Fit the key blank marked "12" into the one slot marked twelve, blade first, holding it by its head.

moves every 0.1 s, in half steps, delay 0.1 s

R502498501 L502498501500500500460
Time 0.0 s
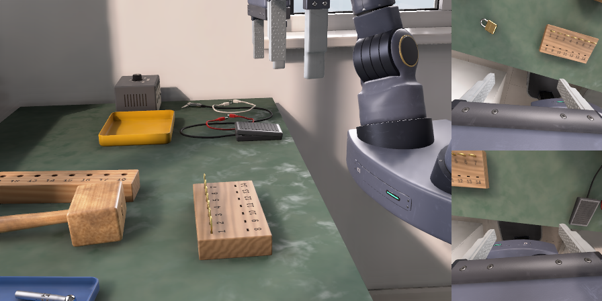C519 R520546513500600500476500597110e567471573 L520530413500600500476500597110e598475427

L502504505500496500460
L503512514499492502460
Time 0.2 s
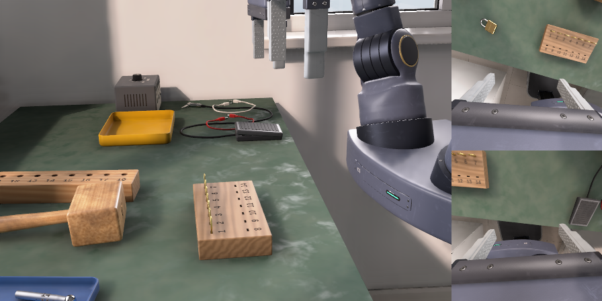C519 R520546513500600500476500597110e567471573 L520530413500600500476500597109e598475427

L503526527499484502460
L503540537497474503460
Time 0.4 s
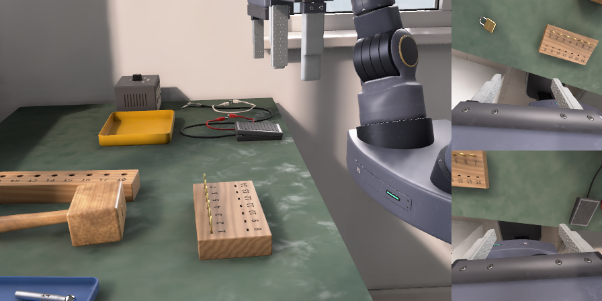C519 R520546513500600500476500597110e567471573 L521532415499600500472500596080e598475427

L502556546497468503460
L502560548499466504460
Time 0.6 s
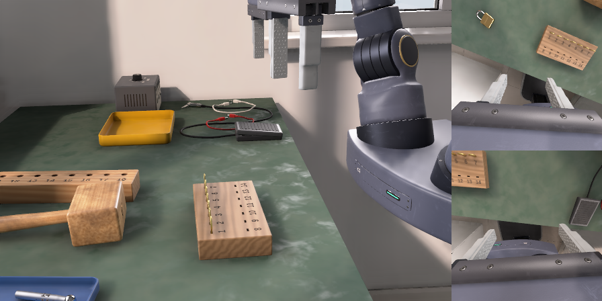C519 R520546513500600500476500597110e567471573 L521537419499600498462501593060e599474428

L503562544498464506465
L502566541498464506500
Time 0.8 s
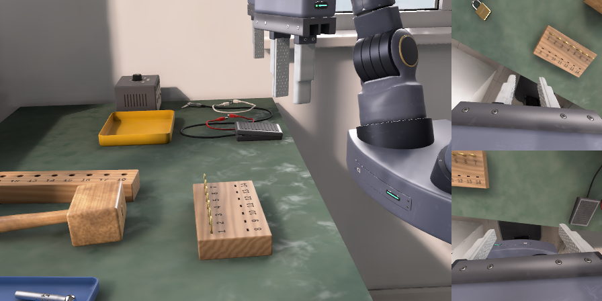C519 R520546513500600500476500597110e567471573 L520543424498600498451501587031e599474428

L503568537496464505500
L502570535497464503500
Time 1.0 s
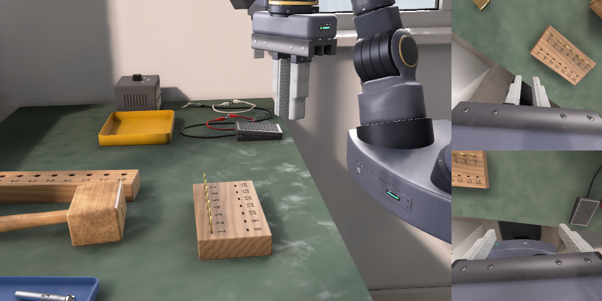C519 R520546513500600500476500597110e567471573 L520550428496600496440501580018e599474429

L503566533499466504500
L502564530499468504500
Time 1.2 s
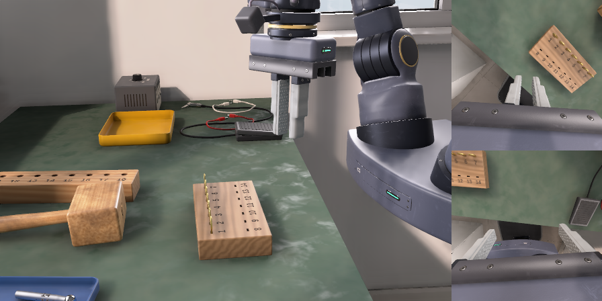C519 R520546513500600500476500597110e567471573 L520558431496600494430501572018e597474429

L504556525499472504500
L503542516499480504500
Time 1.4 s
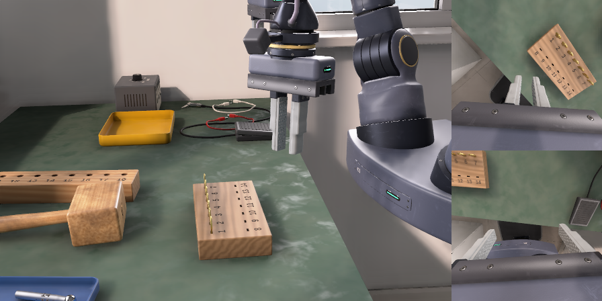C519 R520546513500600500476500597110e567471573 L521564434496600493423501564018e595474430

L503522510499488502500
hold
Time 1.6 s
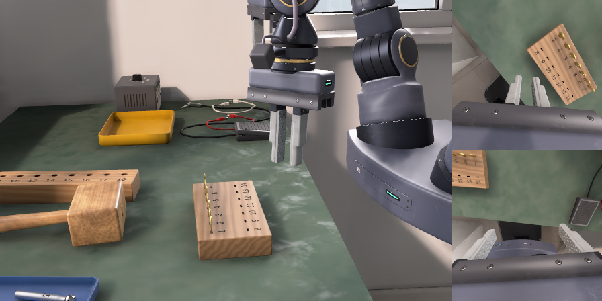C519 R520546513500600500476500597110e567471573 L521568435495600493419500559018e593474430

hold
R502500501
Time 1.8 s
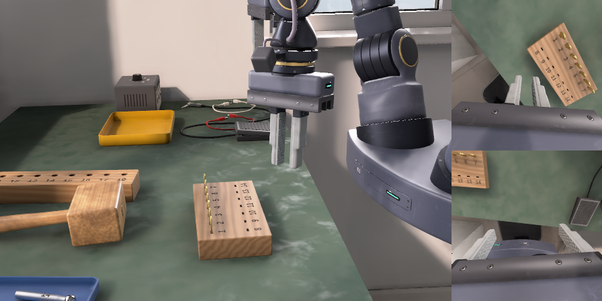C519 R520546513500600500476500597110e567471573 L521569436495600492418500558018e593474431

hold
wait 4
L491500507499492502500
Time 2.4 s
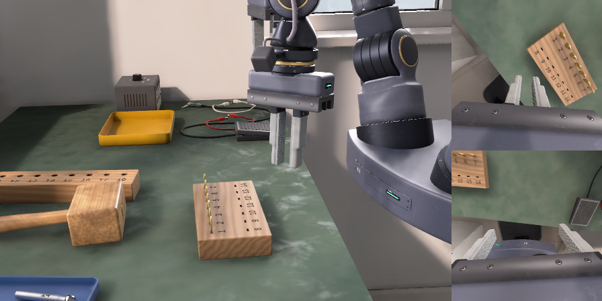C519 R520546513500600500476500597110e567471573 L521569436495600493418500558018e593474431

L476504513497482501500
L458508521497472501500
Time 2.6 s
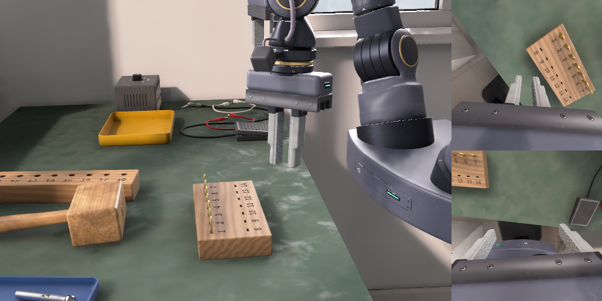C519 R520546513500600500476500597110e567471573 L519569436495600492416500555018e592474431

L447512527497466501500
L441516532497460501500
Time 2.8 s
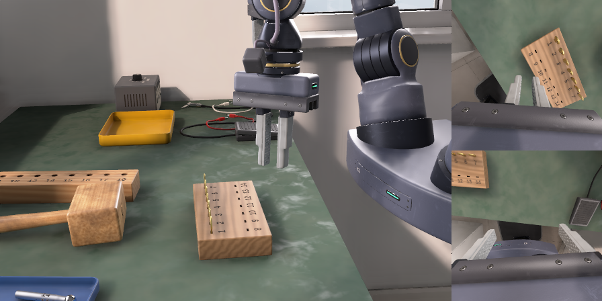C519 R520546513500600500476500597110e567471573 L514570439495599491411500546018e588475432

L442518530497460501500
L442522530497460501500
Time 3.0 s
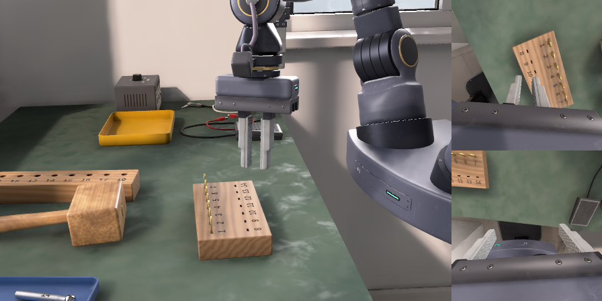C519 R520546513500600500476500597110e567471573 L508572442497599489405501532018e581477435

L445524529497460503500
L447530529495460502500
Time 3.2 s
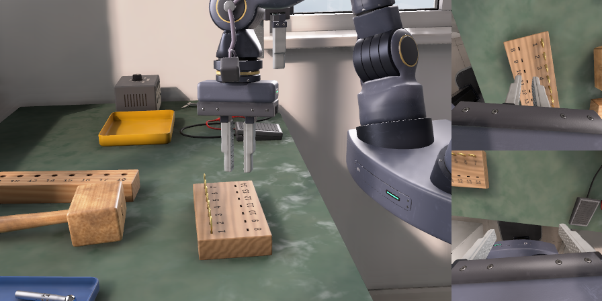C519 R520546513500600500476500597110e567471573 L502574444499599488402501519018e573479438

L447534527495462502500
L460530522497470501500
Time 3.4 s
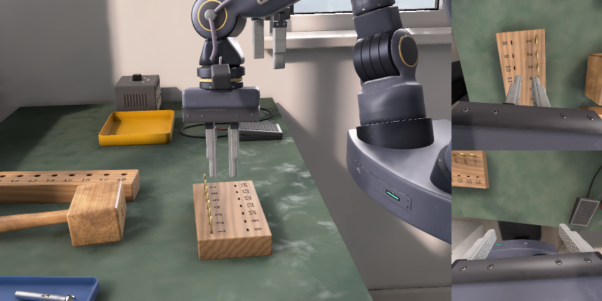C519 R520546513500600500476500597110e567471573 L497577447500599486400501505018e567482442

L474524512499476502500
L489512507
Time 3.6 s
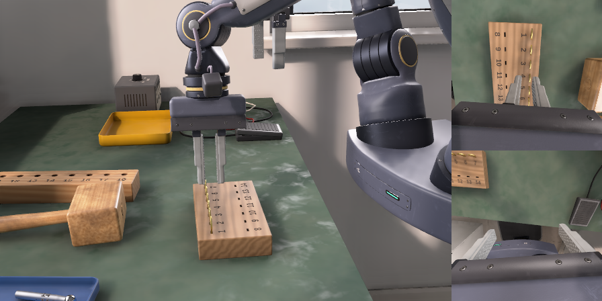C519 R519546513500600500476500597110e567471573 L493580449501599485400501494018e561486445

hold
hold
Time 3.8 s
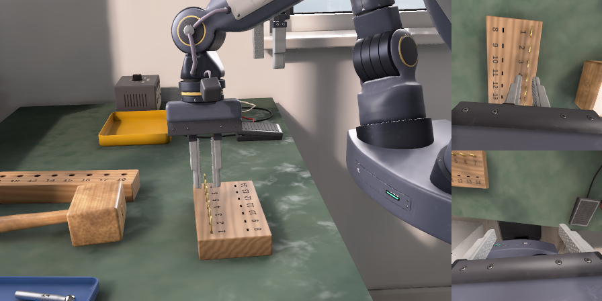C519 R520546513500600500476500597110e567471573 L491582450501599485400500491018e559487446

hold
L500504500500500500500
L500512500
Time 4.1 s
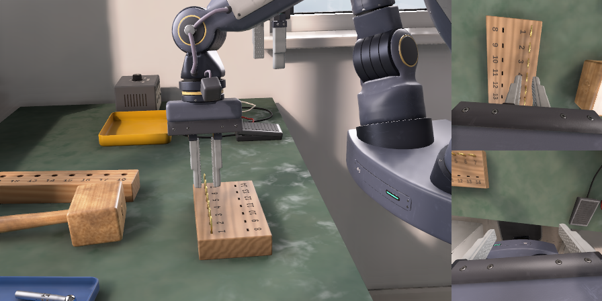C519 R520546513500600500476500597110e567471573 L492582450501599485400500491018e559487446

L502522501
L503528499
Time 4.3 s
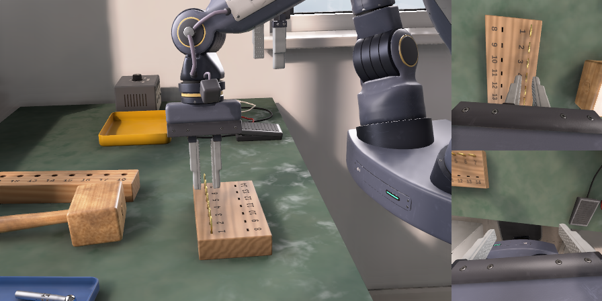C519 R520546513500600500476500597110e567471573 L491583450501599485400500491018e558487446

L503524499
L503518499
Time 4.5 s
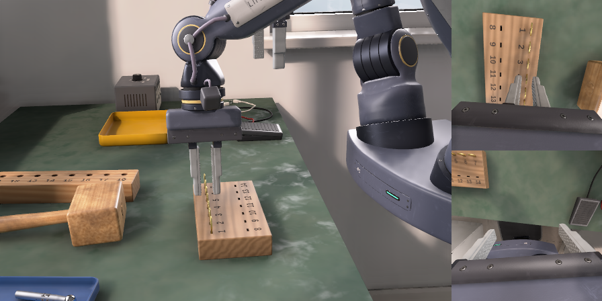C519 R520546513500600500476500597110e567471573 L491586450501599485400500491018e557488447

L502508501
hold
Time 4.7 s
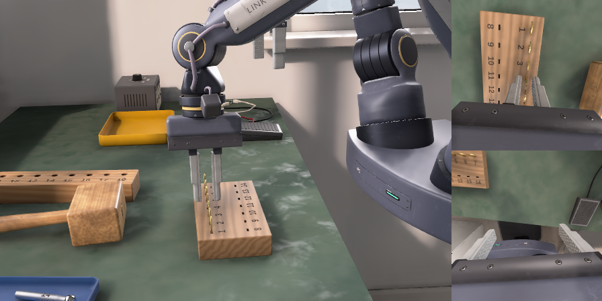C519 R520546513500600500476500597110e567471573 L491588450501599485400500491018e557489447

hold
L502498501500500500482
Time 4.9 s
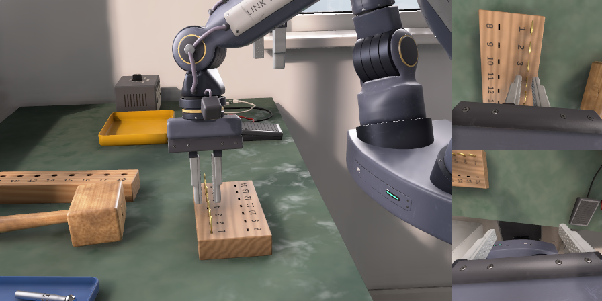C519 R520546513500600500476500597110e567471573 L491588450501599485400500491018e556489447

hold
hold
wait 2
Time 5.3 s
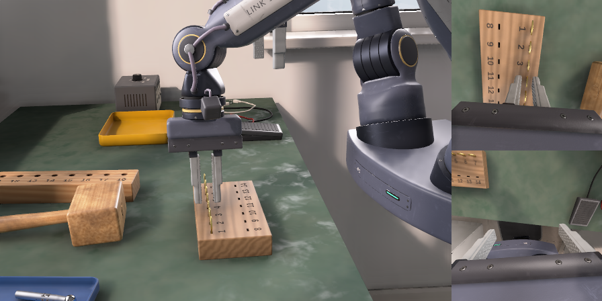C519 R520546513500600500476500597110e567471573 L491588450501599485400500491016e556489447

hold
hold
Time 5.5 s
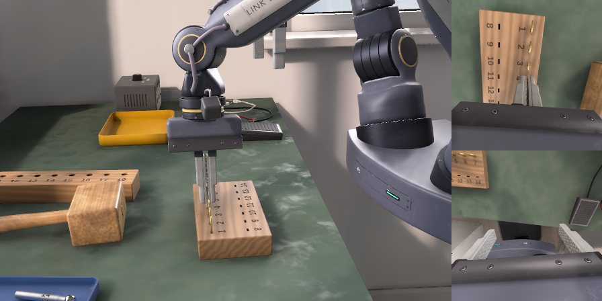C519 R520546513500600500476500597110e567471573 L491588450501599485400500491001e556489447

hold
L502488501
L502476501
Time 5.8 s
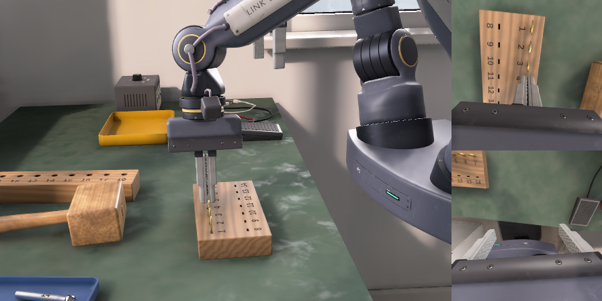C519 R520546513500600500476500597110e567471573 L491588450501599485400500491001e556489447

L502462501
L504458501
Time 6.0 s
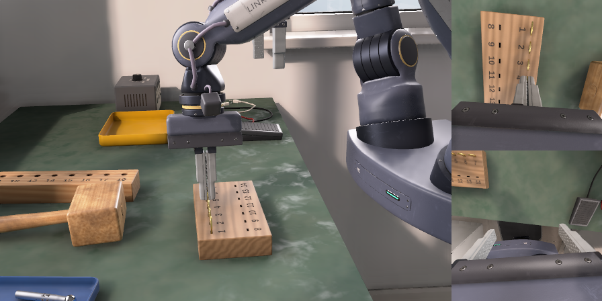C519 R520546513500600500476500597110e567471573 L491586450501599485400500491001e557488447

L513464505
L526476510
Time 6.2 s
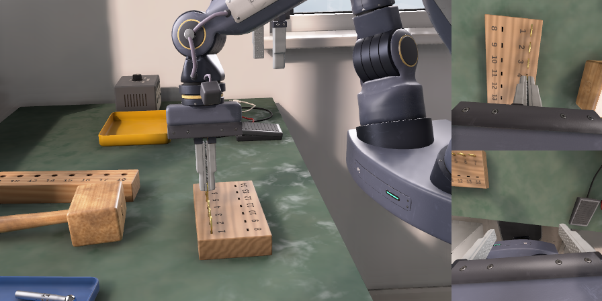C519 R520546513500600500476500597110e567471573 L492582450501599485400500491001e559487447

L536484518
L540490523
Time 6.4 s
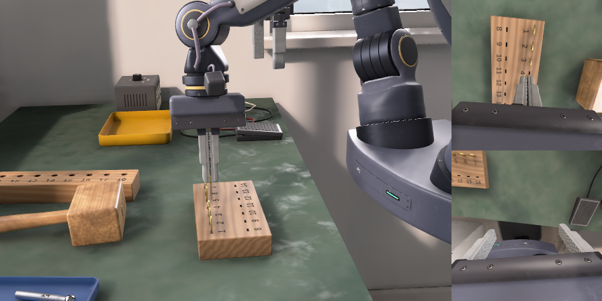C519 R520546513500600500476500597110e567471573 L494579451501599485400500491001e561485447

L541496528
L538504525e517490500
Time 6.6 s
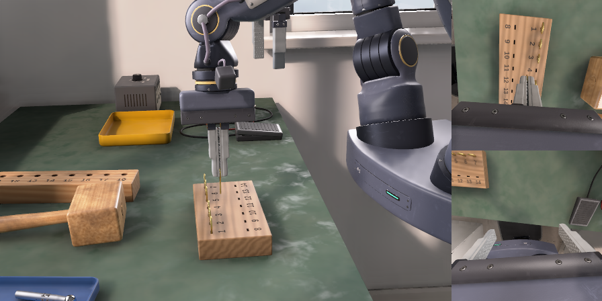C519 R520546513500600500476500597110e567471573 L497578453501599485400500491001e564483447

L528510521e507494498
L519516513
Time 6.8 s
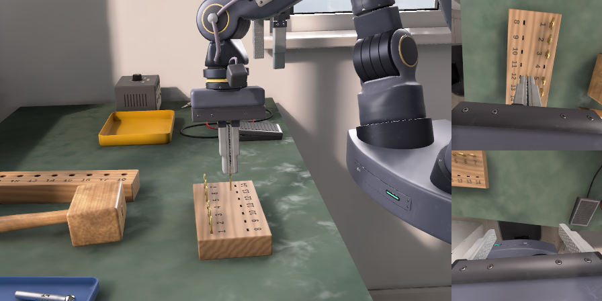C519 R520546513500600500476500597110e567471573 L501579456501599485400500491001e566481447

L512512509
hold
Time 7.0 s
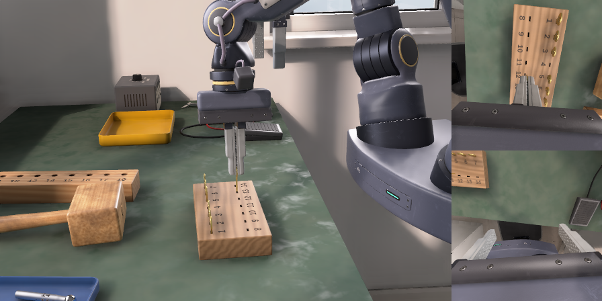C519 R520546513500600500476500597110e567471573 L503580458501599485400500491001e567481447

hold
hold
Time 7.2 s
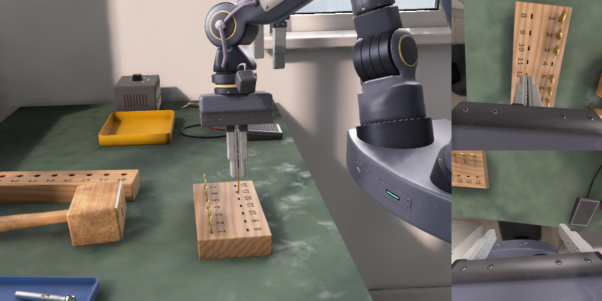C519 R520546513500600500476500597110e567471573 L504581458501599485400500491001e566481447

L502506501
L502512501
L504514501
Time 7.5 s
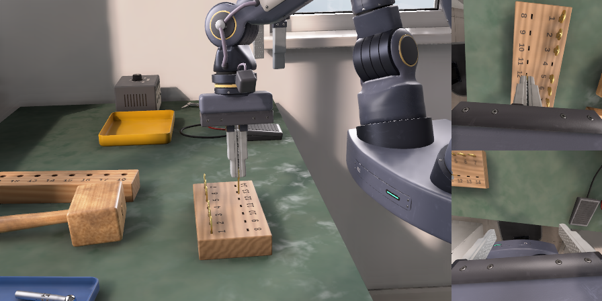C519 R520546513500600500476500597110e567471573 L504581458501599485400500491001e566481448

L502510501
L502510501
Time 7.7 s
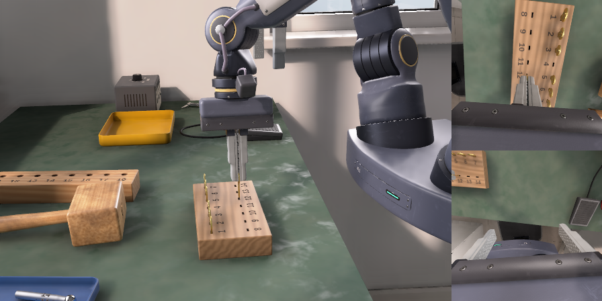C519 R520546513500600500476500597110e567471573 L504583458502599485400500491001e566482448

L503510499
hold
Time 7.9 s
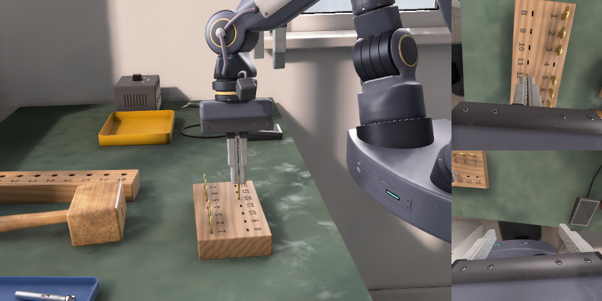C519 R520546513500600500476500597110e567471573 L504584458501599485400500491001e565482448

hold
hold
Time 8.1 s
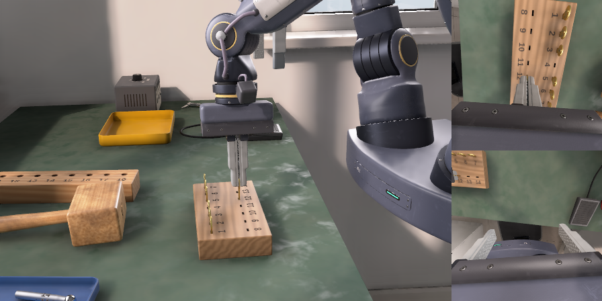C519 R520546513500600500476500597110e567471573 L504585458501599485400500491001e565482448

L502506501
L502514501
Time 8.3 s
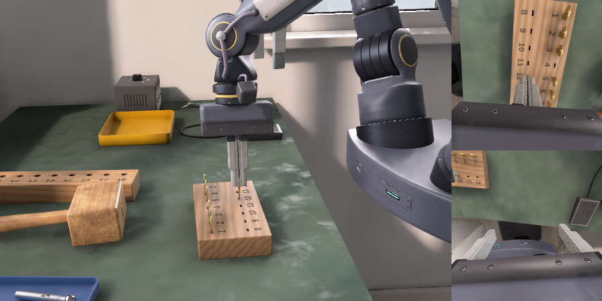C519 R520546513500600500476500597110e567471573 L504585458501599485400500491001e565482448

L502518501
L503516499
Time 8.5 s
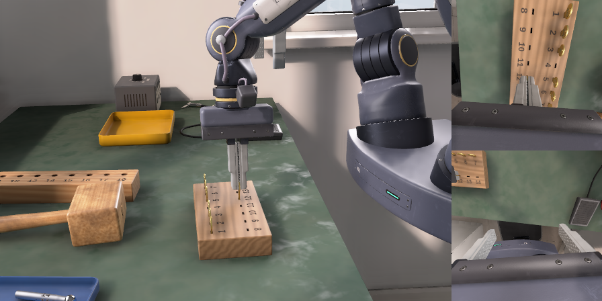C519 R520546513500600500476500597110e567471573 L504587458501599485400500491001e564483448

hold
hold
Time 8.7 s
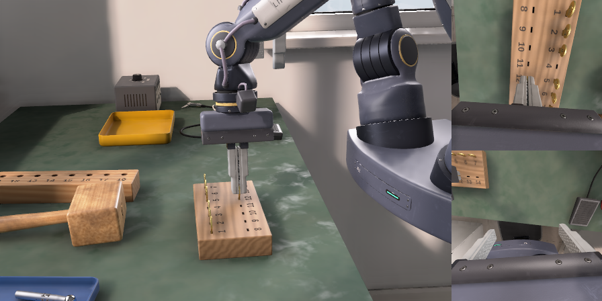C519 R520546513500600500476500597110e567471573 L504588458501599485400500491001e563483448

L502502501500500500517
hold
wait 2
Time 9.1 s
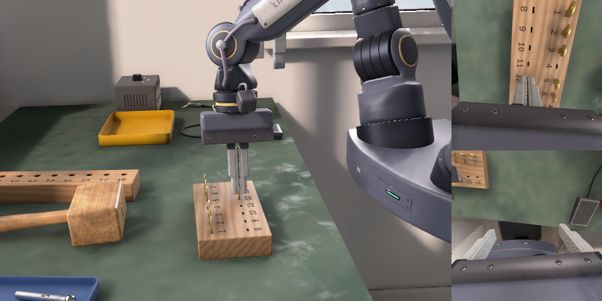C519 R520546513500600500476500597110e567471573 L504588458501599485400500491001e563483448

hold
hold
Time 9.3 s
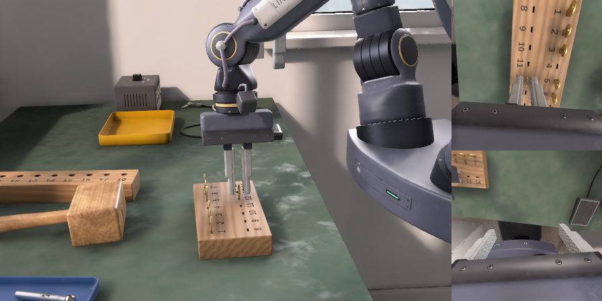C519 R520546513500600500476500597110e567471573 L504589458502599485400500491018e563483449

L503496499
L503488499
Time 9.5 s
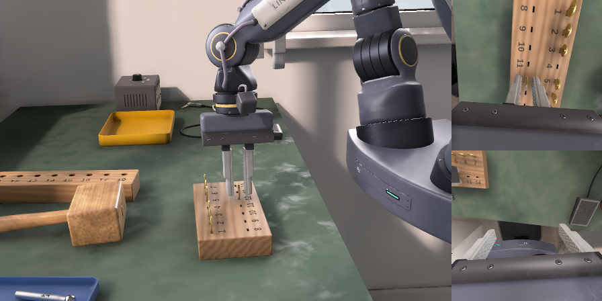C519 R520546513500600500476500597110e567471573 L504589458502599485400500491018e563483449

L502476501
L499454502
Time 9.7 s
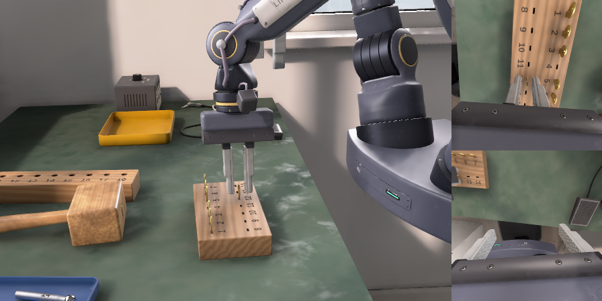C519 R520546513500600500476500597110e567471573 L504587458501599485400500491018e563483448

L501436503
L500418504
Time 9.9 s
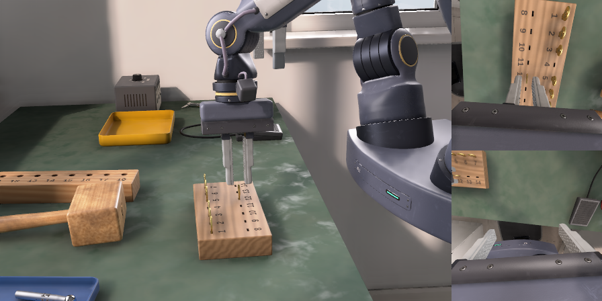C519 R520546513500600500476500597110e567471573 L504582458501599485400500491018e565482448

L502408507
L502412507
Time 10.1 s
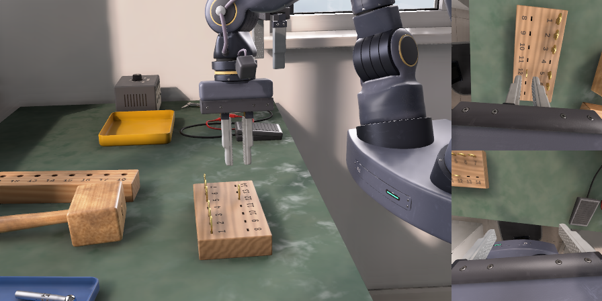C519 R520546513500600500476500597110e567471573 L504574459501599485400500491018e569480448

L502422505
L500446504
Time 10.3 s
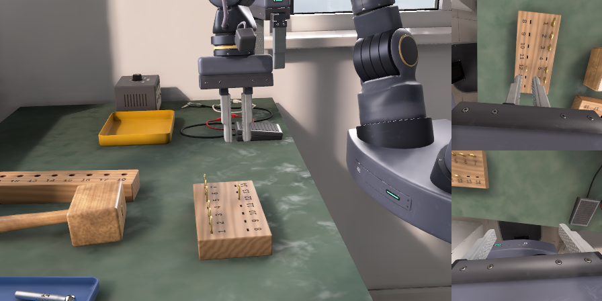C519 R520546513500600500476500597110e567471573 L504565459501599485400500491018e572478447

L501464503
L501484503
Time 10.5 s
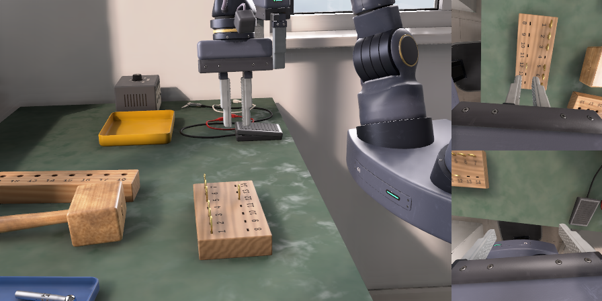C519 R520546513500600500476500597110e567471573 L504560460501599485400500491018e574477447

L502494501
hold
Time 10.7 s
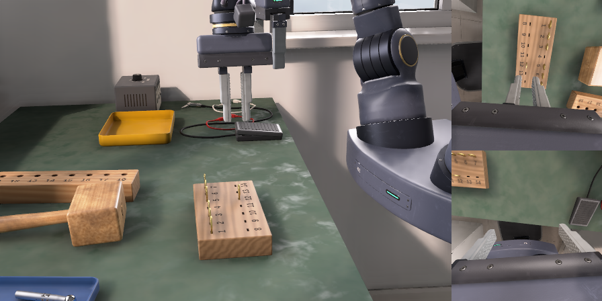C519 R520546513500600500476500597110e567471573 L504559460501599485400500491018e574477447

hold
hold
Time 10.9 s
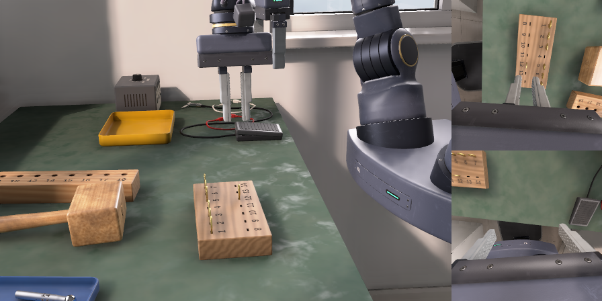C519 R520546513500600500476500597110e567471573 L504559460501599485400500491018e574477447

hold
hold
